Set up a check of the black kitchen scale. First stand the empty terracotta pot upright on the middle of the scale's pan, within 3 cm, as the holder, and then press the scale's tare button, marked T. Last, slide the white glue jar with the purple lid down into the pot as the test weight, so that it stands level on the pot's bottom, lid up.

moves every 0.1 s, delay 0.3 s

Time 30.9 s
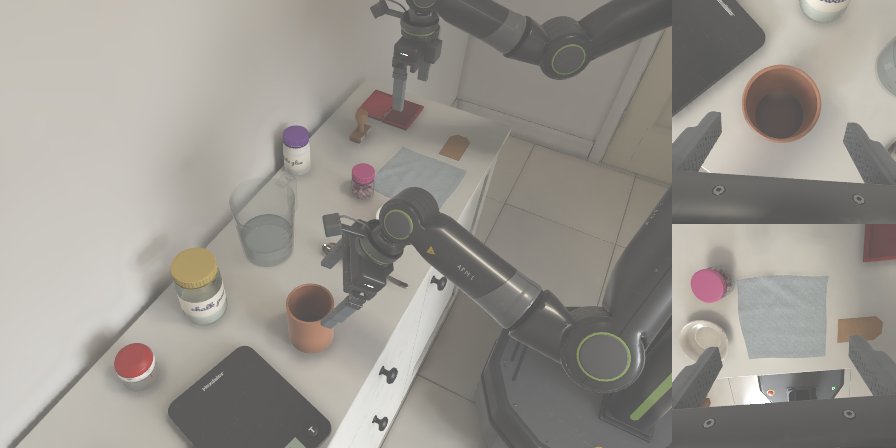C547 R540660490500600500549500587110e609631487 L499682382447585498498501600106e587651341

L497506500
L493513499501499500500
L489519500
L487523499
L486524499500499500500
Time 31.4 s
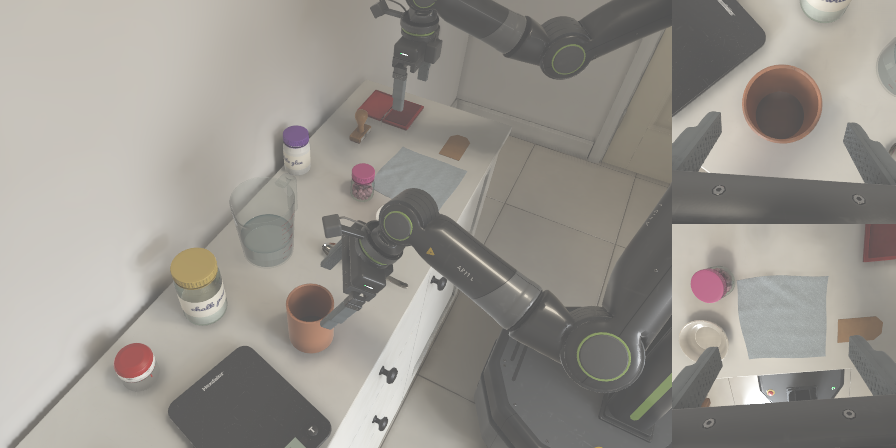C547 R540660490500600500549500587110e609631487 L498684381447585498498501600106e587651342

L487523499
L490517500
L495511500
L499505500
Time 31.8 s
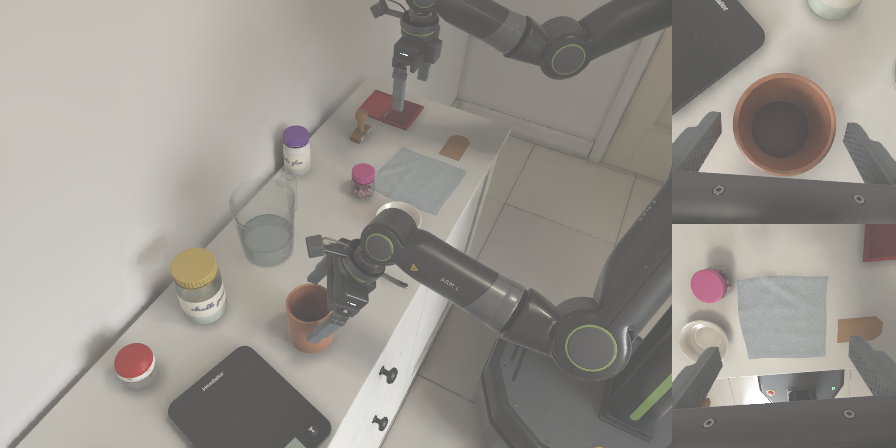C547 R540660490500600500549500587110e609631487 L492694381448585498496500600106e585654347

hold
L501498500
L501498500500499500466
hold
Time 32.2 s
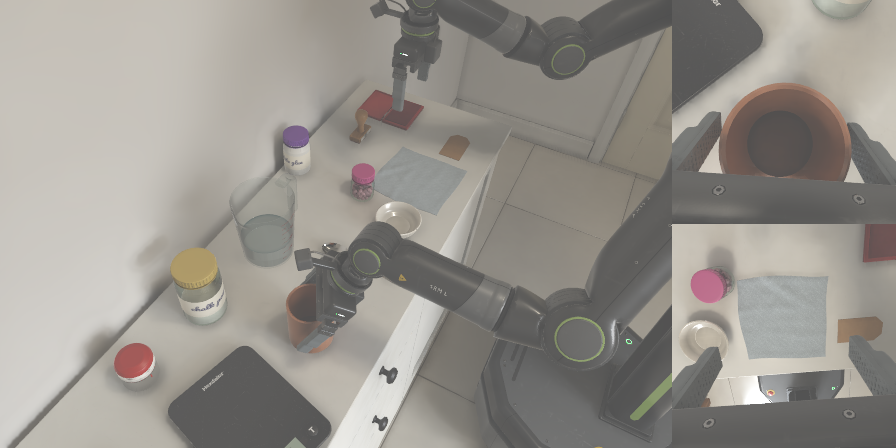C547 R540660490500600500549500587110e609631487 L489700381448585498496500600106e584656351

L501499501500500500500
hold
L502498500
hold
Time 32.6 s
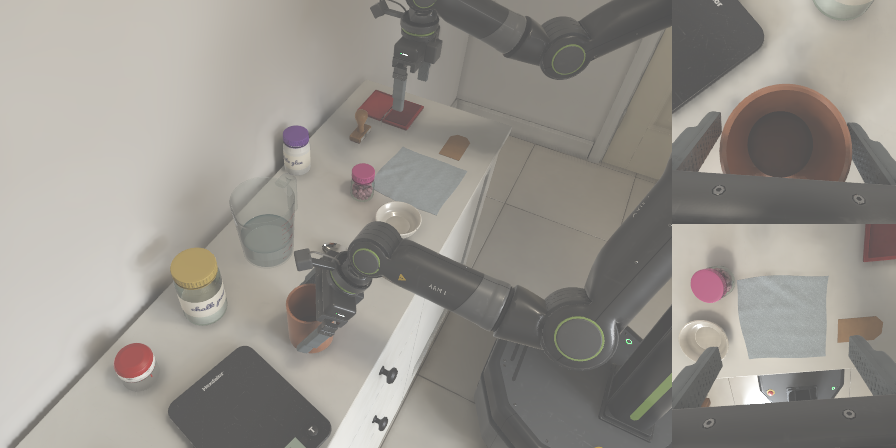C547 R540660490500600500549500587110e609631487 L488700380448585498495500600106e584655351

hold
hold
L501498500500500500490
L501497500
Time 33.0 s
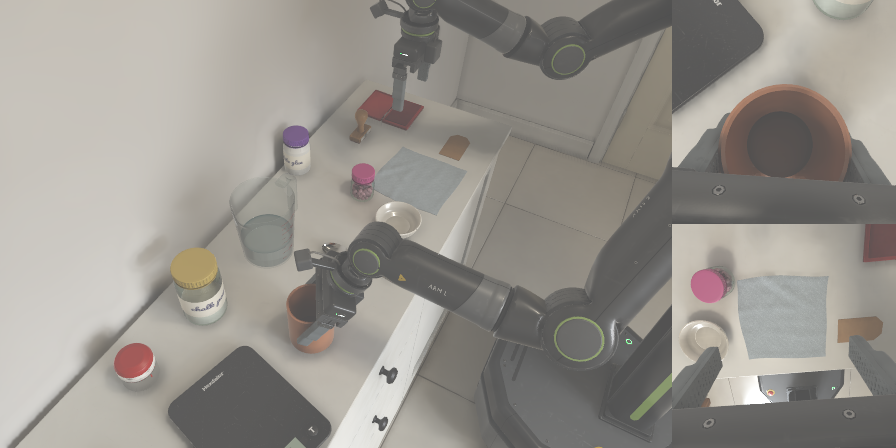C547 R540660490500600500549500587110e609631487 L488700381448585498496500600078e584656351

L501490500500499500500
L501481500500498500500
L498471496500497500500
L494465489500495500500
L485474475500494500500
L475487462500494501500
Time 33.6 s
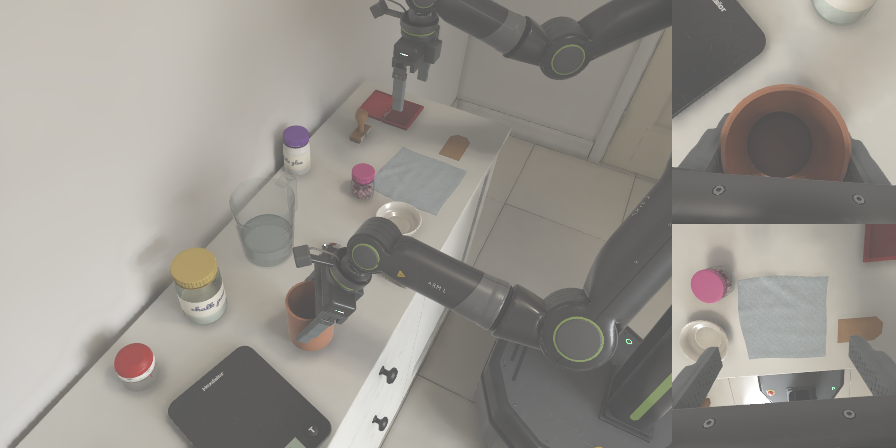C547 R540660490500600500549500587110e609631487 L488697380448585497494500600078e583654350

L471494456500494501500
L471496456500494500500
L472497457499495500500
L473497458499495501500
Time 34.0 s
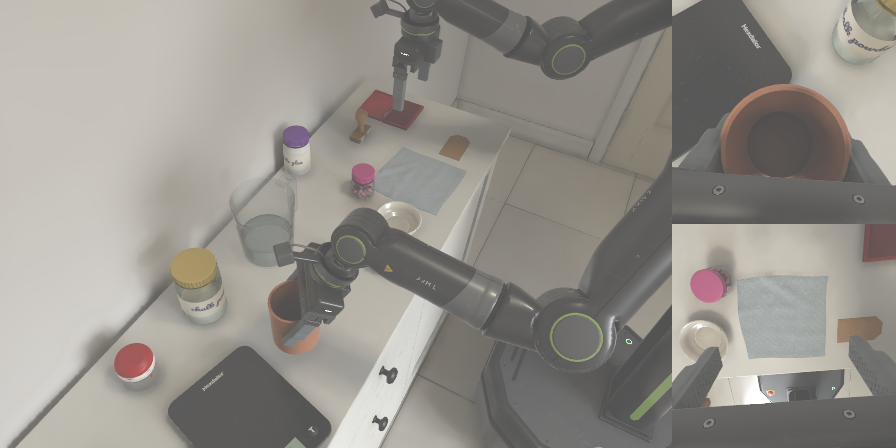C547 R540660490500600500549500587110e609631487 L481687370448585493486499599078e577646345

L478502465500495501500
L484507473500496501500
L491510485
L498509495499499500500
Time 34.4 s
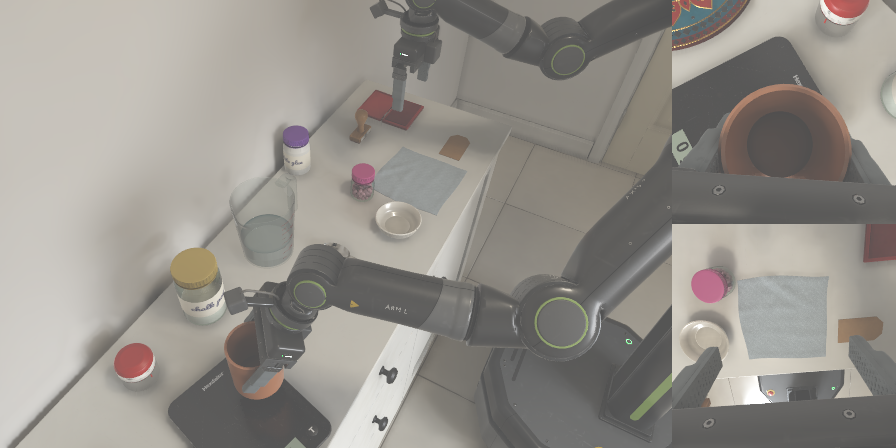C547 R540660490500600500549500587110e609631487 L467686350449585489477499597078e568637345

L502505500
hold
hold
hold
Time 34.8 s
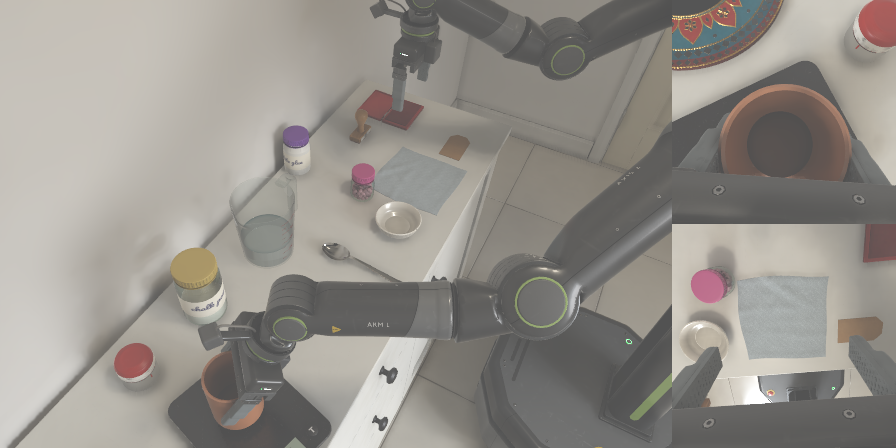C547 R540660490500600500549500587110e609632487 L462691342450585487474499596078e563634350

hold
hold
L503497501
hold
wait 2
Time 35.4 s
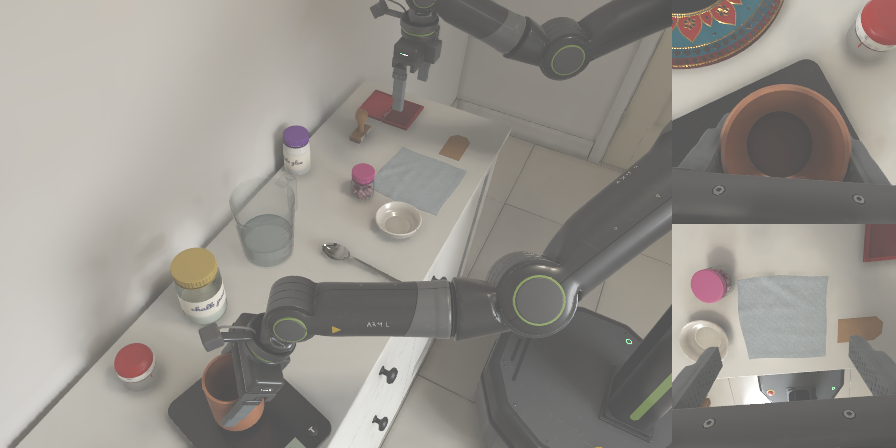C547 R540660490500600500549500587110e609632487 L462691342450585486473500596078e563634351

L503503501
L504509501
L504509501
L503505501
hold
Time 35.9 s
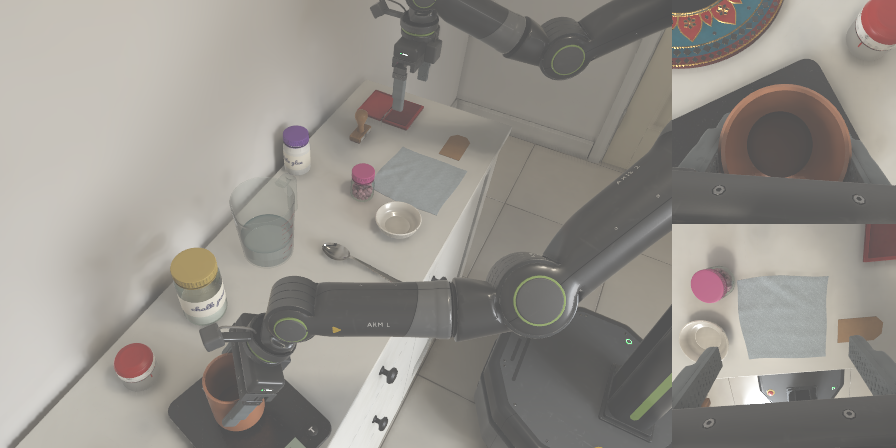C547 R540660490500600500549500587110e609631487 L462692342450585486474500596078e563635351

L503499501
hold
hold
L503499500500500500524
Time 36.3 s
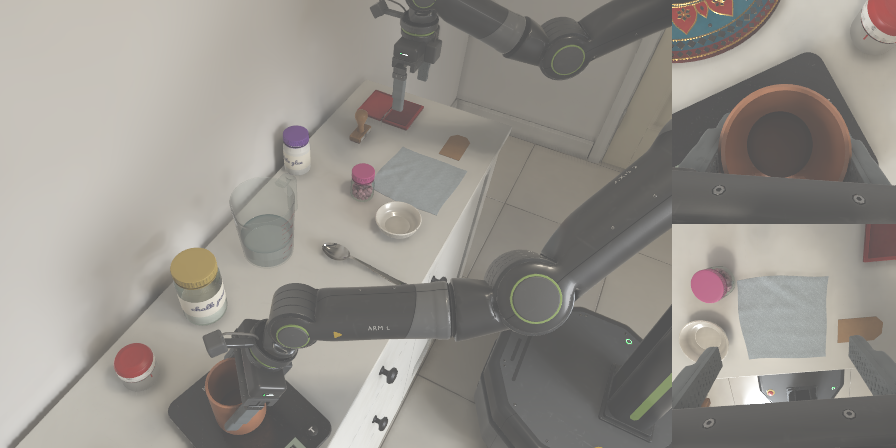C547 R540660490500600500549500587110e609631487 L462696342450585486474500596078e563636352

hold
hold
hold
L502498501
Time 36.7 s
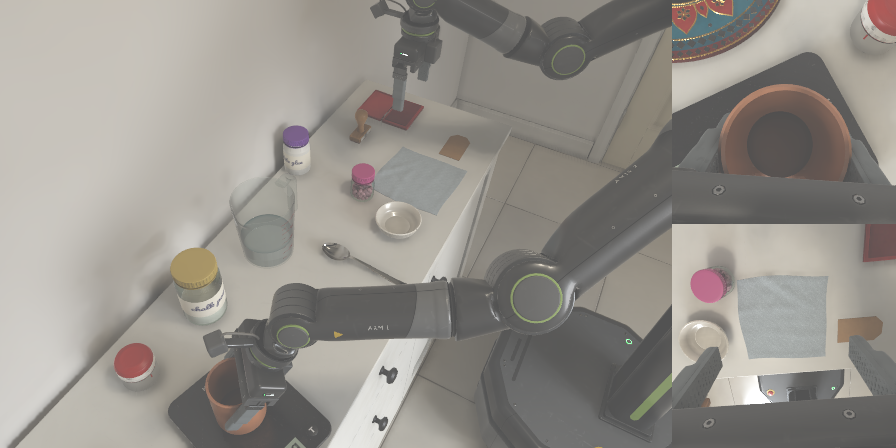C547 R540660490500600500549500587110e609631487 L462696342449585486474500596078e563636352

hold
L506496502
L514493504
L524489505
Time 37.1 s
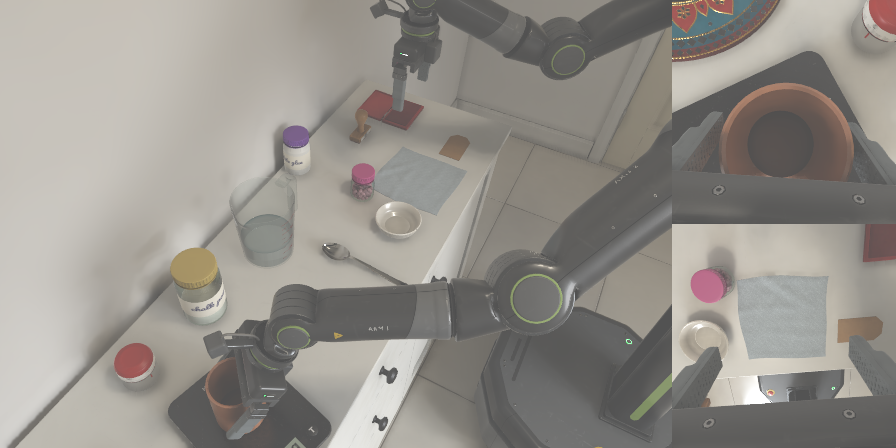C547 R540660490500600500549500587110e609631487 L462696342450585487474500596102e563636352

L534485508
L542487503500499500460
L546494493501497499460
L543504483501494498460
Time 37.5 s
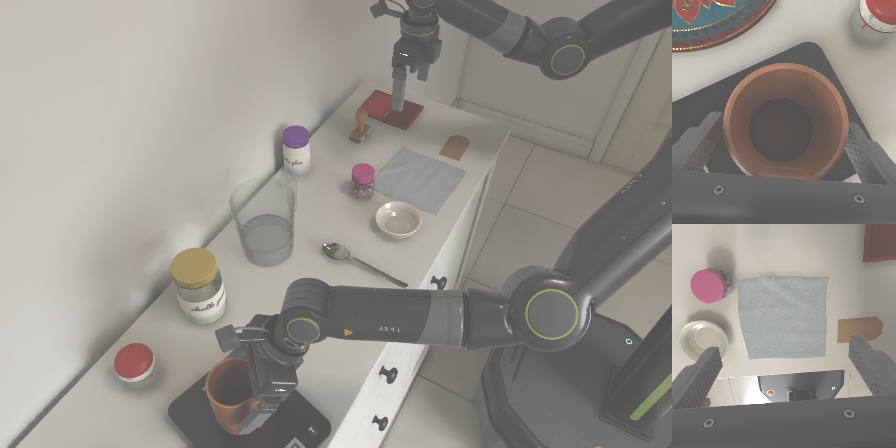C547 R540660490500600500549500587110e609631487 L468694344450585486473500596102e569638346

L534514476500493498500
L523522478500494499460
L513525487500497500460
L507522495500499500460
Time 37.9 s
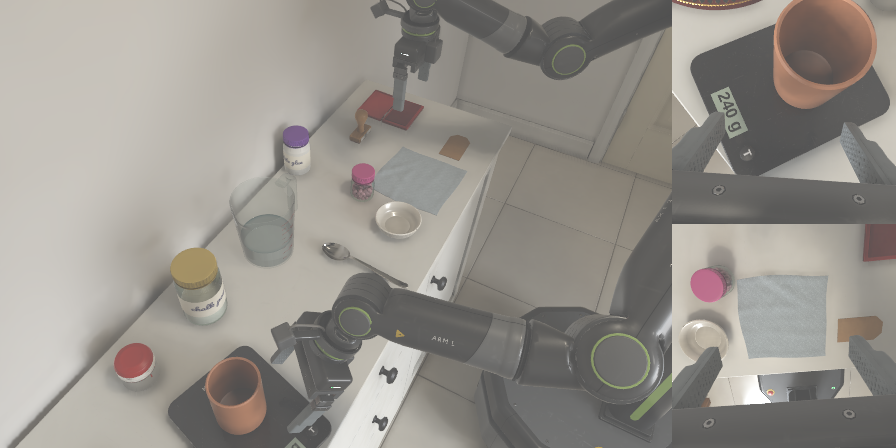C547 R540660490500600500549500587110e609631487 L486692341451586484469500595093e584638330

L504515499500500500460
L502507501500500500460
L502501501500500500460
L501499501500500500468
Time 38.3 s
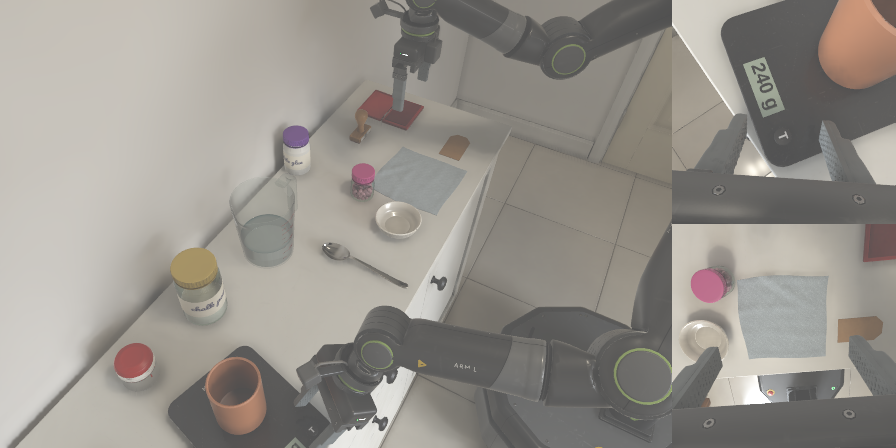C547 R540660490500600500549500587110e609631487 L493702335453586482464500593061e589641328

hold
hold
L502498500
hold
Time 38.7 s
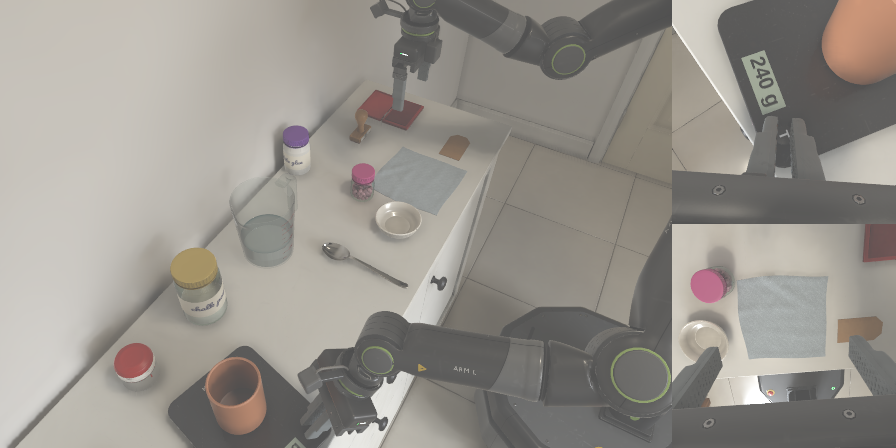C547 R540660490500600500549500587110e609631487 L493704335453586482464500593004e589642329

hold
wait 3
L500499500
hold
hold
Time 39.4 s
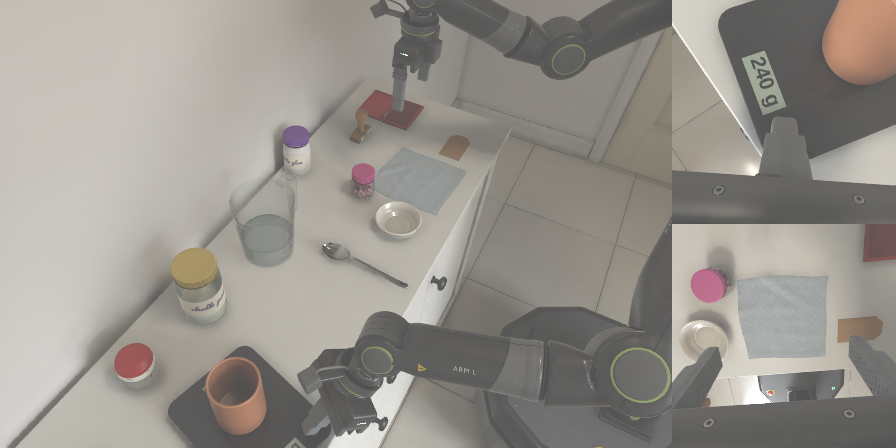C547 R540660490500600500549500587110e609631487 L493704335453586482464500593000e589642329

hold
L502502501
L502505501
L502506501
L502505500
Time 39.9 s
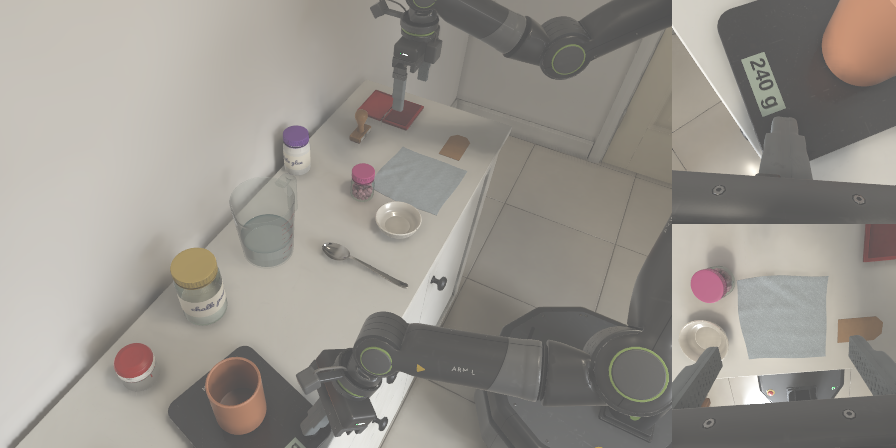C547 R540660490500600500549500587110e609631487 L492705335453586482464500593000e589642330

hold
hold
L502496500
L502491500
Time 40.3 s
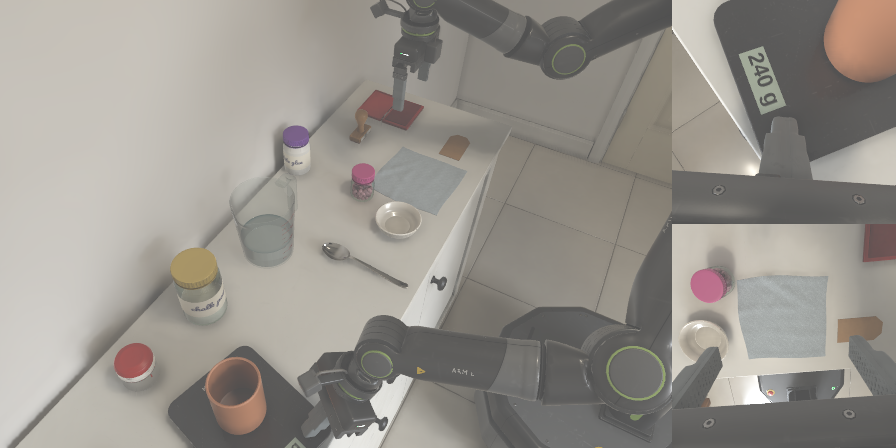C547 R540660490500600500549500587110e609631487 L493707335453586482464500593000e589644331

L502487500
L501486500
L501490501
hold
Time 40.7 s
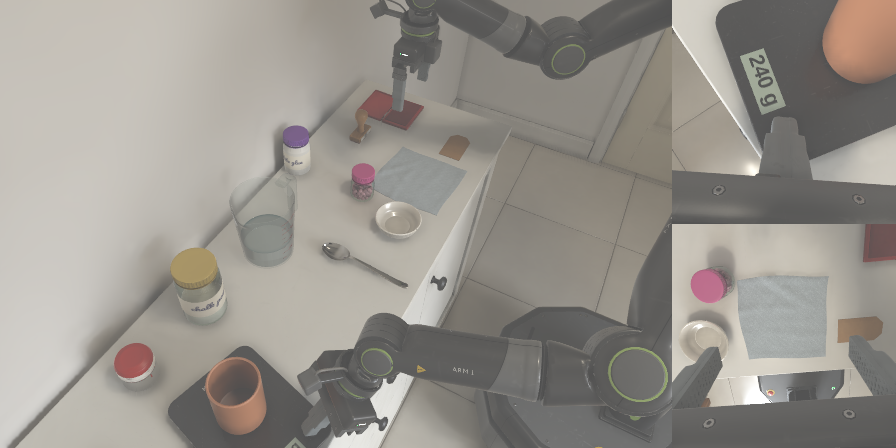C547 R540660490500600500549500587110e609631487 L493705335453586482464500593000e589643330

hold
hold
R503500501499501502500 L501492506500502500540
R504501503498502505500 L501483514500503500540
R504503504497503507500 L501474522500504501540
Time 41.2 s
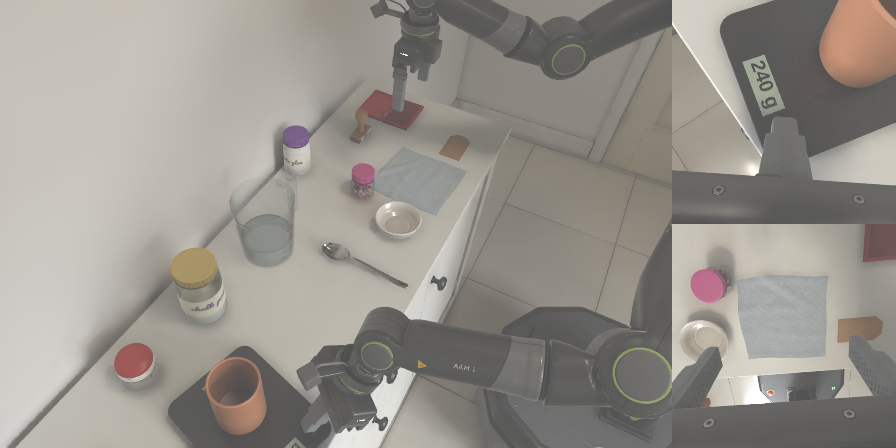C547 R540660490500600500549500587110e609631487 L493702335453586482464500593000e589641328

R505504505497503509500 L500469530500506501540
R506503506497504510500 L499467536500507501540
R505501504498503506500 L499468537500507501540
R502500501499501502500 L500480524500505501540
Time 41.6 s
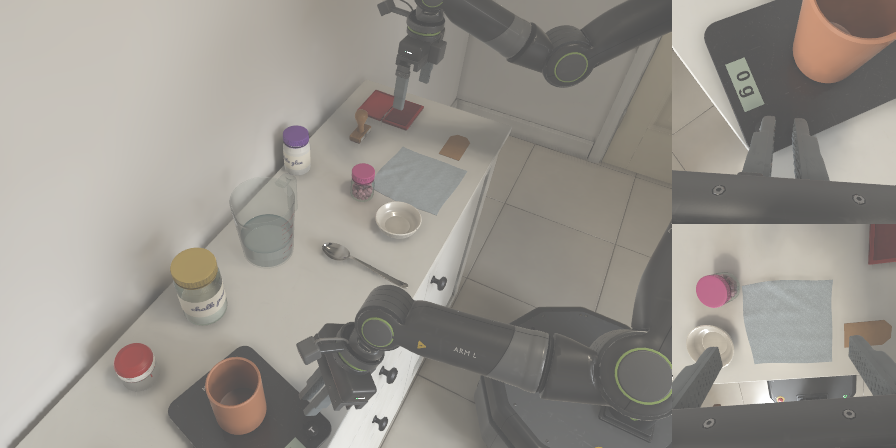C547 R541661491492600497552507585110e611636487 L492694342451586484469500595022e589640327

L501493508500502500528
hold
hold
hold
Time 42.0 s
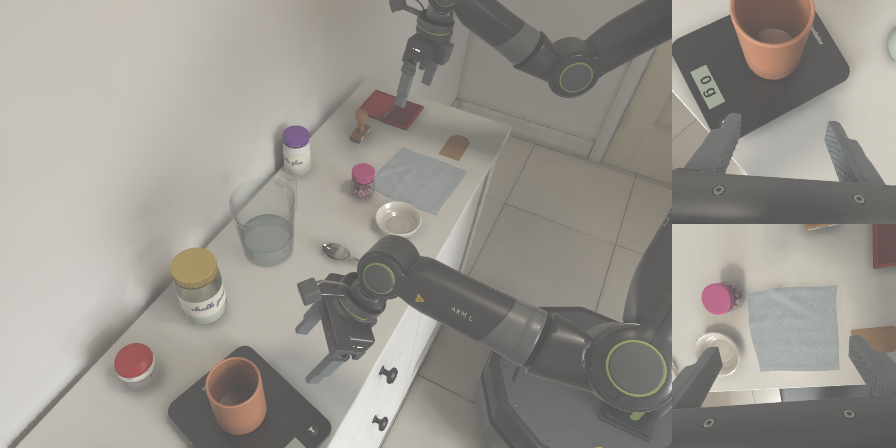C547 R542662492484599495554513583110e615641486 L492684355449585488477500597080e586638329

hold
R503499501
R504498501
hold
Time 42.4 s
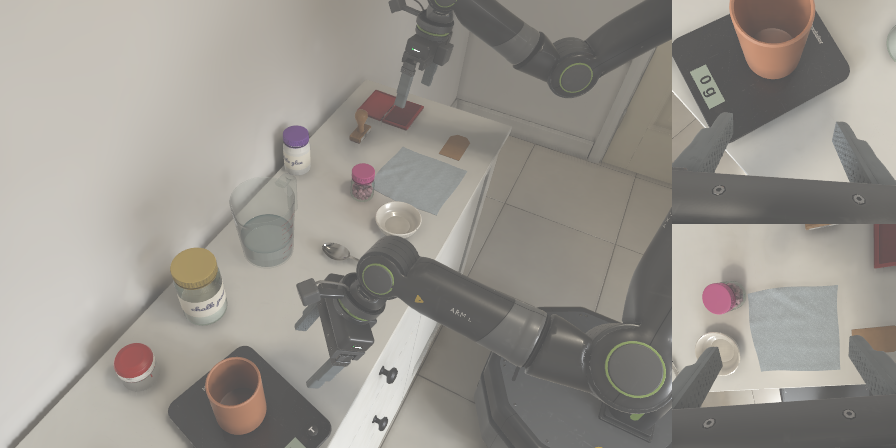C547 R542662492484599495554513583110e615641486 L492684354450586488477500597086e586638328

R502499501
hold
hold
R503500509501501500500 L501496509500501500500
R504501519502502500500 L501493519500502501500
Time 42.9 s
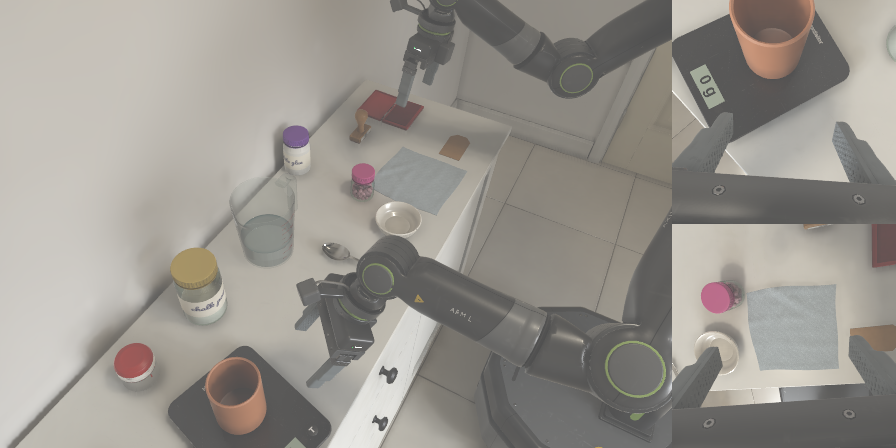C547 R542661492484599495554513583110e616641486 L492684354450586488477500597086e586638329

R505502530504504499500 L500489530500504501500
R506503538505506499500 L501487540500506501500
R507502538505506499500 L500486547500507501500
R507501532504504499500 L500486550500507501500
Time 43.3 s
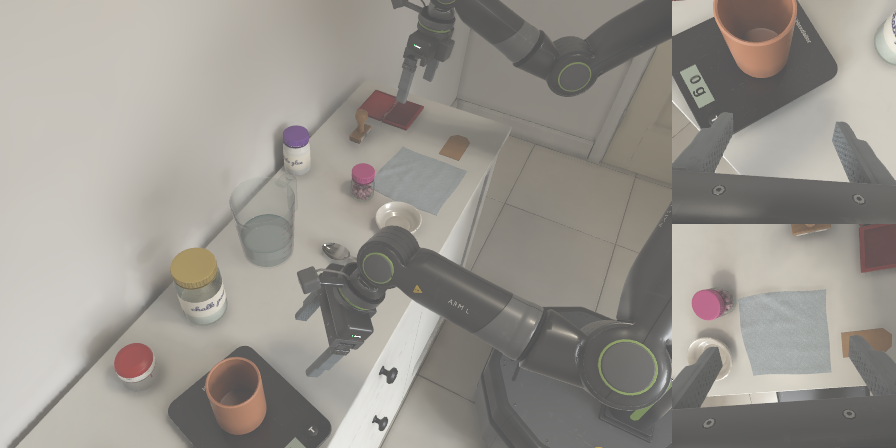C547 R543662498485599497556511582110e616642489 L492682360449585490479499598086e585640330

R505500522503503500500 L500486550500508501500
R504499512 L500487550500508501500
R503499505 L500488551500507501500
L501489551500507501500
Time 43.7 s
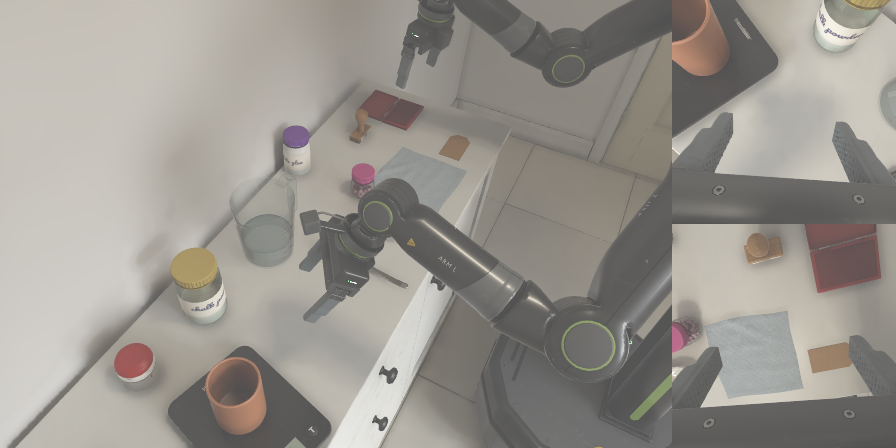C547 R545663513487599505562504578110e617642497 L491676381447585495490499599086e580647342

L501490552500508502500
L500491552501508502500
L500492551501507501500
L501493551500507501500
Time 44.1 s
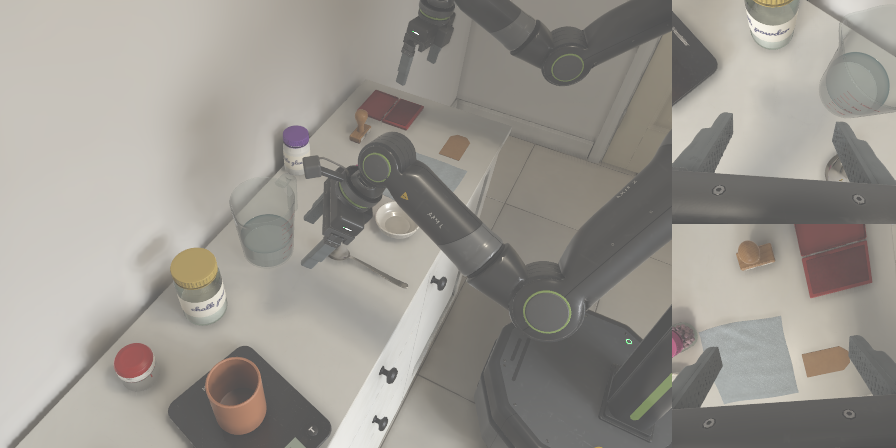C547 R546663515486599506563504578110e617643499 L491672401446584500500499600086e576653360

L501494552500507501500
L501494552500506501500
L501494552500506501500
L501496552500507501500
